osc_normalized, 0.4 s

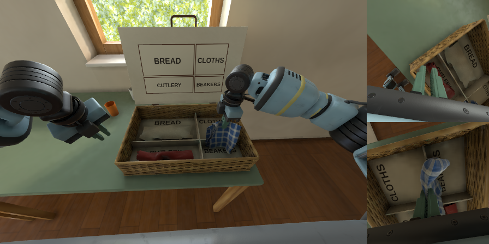R 537 -195 143, 0 0 -100, -100 1 0, 3. L 446 243 218, 29 1 -96, 66 -73 20, 12. Base. Head -3 46. Camera 188 -4 529, 70 -3 -72, -5 -100 0

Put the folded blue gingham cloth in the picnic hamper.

[0.147, -0.001, -0.110, 0.000, 0.000, 0.000, 1.00, 0.000, 0.000, 0.000, 0.000, 0.000, 0.000, 0.79, 0.000, 0.000, 0.000, 0.000, 0.000]
